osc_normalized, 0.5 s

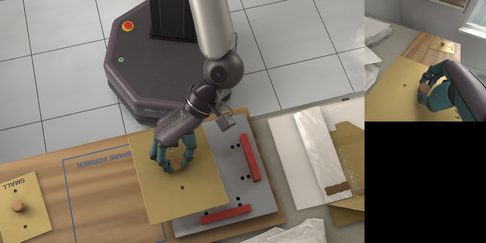R 669 118 137, 40 15 -91, 36 -93 0, 17, tips 16 35 124, 24 67 125, 3 66 123, -10 40 66, -22 39 60. Camera 977 164 1094, -39 -5 -92, -13 99 0

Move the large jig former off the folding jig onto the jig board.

[0.283, -0.641, -0.085, 0.000, 0.000, 0.000, 0.96, 0.000, 0.000, 0.000, 0.000, 0.000, 0.000, 0.000, 0.000, 0.000, 0.000, 0.000, 0.000, 0.000, 0.000, 0.000]
